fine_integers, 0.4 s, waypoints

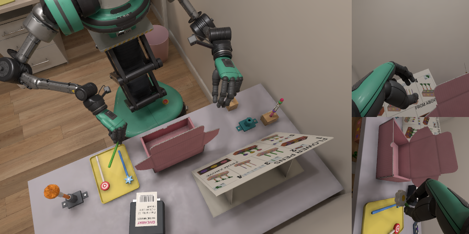R 503 -257 127, 43 -37 -83, 73 68 8, 0, tips 15 36 125, 17 55 126, 6 44 65, -10 42 58, -21 41 52. L 649 86 328, 48 -48 -73, -81 9 -58, 26, tips 15 -26 125, 24 -68 125, 6 -67 125, -10 -40 66, -21 -39 60. Camera 924 -206 950, -42 21 -88, 51 86 -4
50259,-25668,12682,10484,23327,-2209,0,1453,3611,12451,1660,5469,12646,627,4406,6489,-1038,4243,5751,-2147,4141,5231,64922,8597,32759,-17385,22517,-11060,2616,1511,-2623,12460,2384,-6781,12542,626,-6696,12537,-990,-4011,6588,-2107,-3868,5996

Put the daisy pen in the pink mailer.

53018,-16804,14991,16087,20186,-3586,0,1787,5144,11879,1831,4091,12154,627,4506,6389,-1058,4271,5726,-2069,4065,5213,64974,8630,32722,-17389,22520,-11069,2567,1517,-2717,12411,2380,-6758,12505,633,-6637,12494,-1075,-4023,6610,-2115,-3872,5948
